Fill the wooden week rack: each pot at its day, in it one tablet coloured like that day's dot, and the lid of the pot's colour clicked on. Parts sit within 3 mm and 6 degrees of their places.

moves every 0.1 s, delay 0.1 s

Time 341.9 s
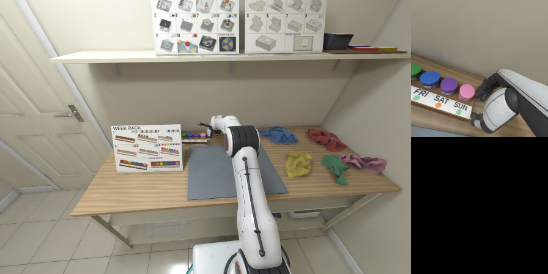C539 R509679471480598503515500599043t522535676i533599679m509598678r486557593l470555584e532573342

R468499496501499504500t500503500i501497499m500499500r500500496
R467499496501499504500t501499500i501498499r500500496l501501496
R468499496500498504500i501499500m500501501r500501496l500501497
R471499496500498503500t501498501m500501500r500501498
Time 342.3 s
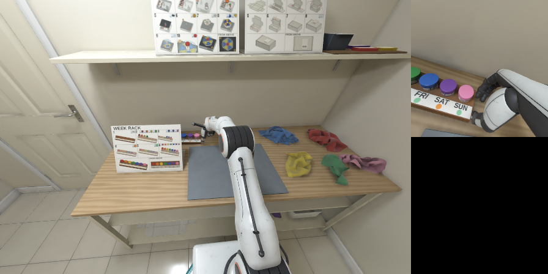C539 R497679471475597504515500599038t521538676i532598678m509597678r486557588l470557579e528573341

R475499496t501498501i502500500m500501500r500501501l500500501
R478499497501499502500t501497501r500500502l501499502
R481499497m500501500r500500503l501499503
R487498498500499502500
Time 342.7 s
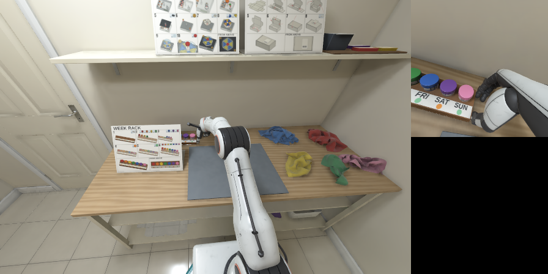C539 R489679470473596504515500599040t520537676i532599678m509598678r486558588l470557580e525574341

R488498498r500500502
Rl500500501
hold
Rr500500501l500500501
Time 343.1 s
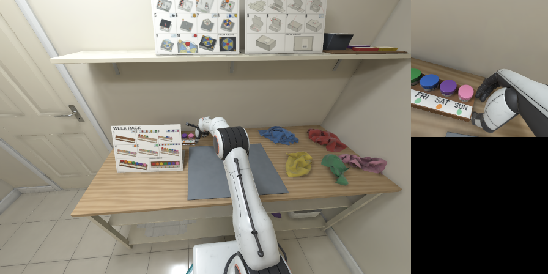C539 R486679470472596504515500599041t520537676i532600678m509599678r486558591l470556582e524574341

Rt501498500
Rt501498500i501499500m500501500
R502497499501498501500t501492501i501506501m500507501r500500501l501499501
R508495499t501480501i501518501m500519501r500499502l500499502
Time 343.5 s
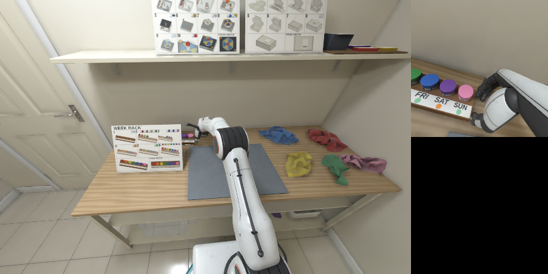C539 R486679469472596504514500599043t521535676i533600678m509599678r486558591l470556582e524574341

R517489499t500473500i500523500m500525500
R524483498500498500500t500479499i500520499m500520499l500500501
R531474494500497497500
R533467489499497493500
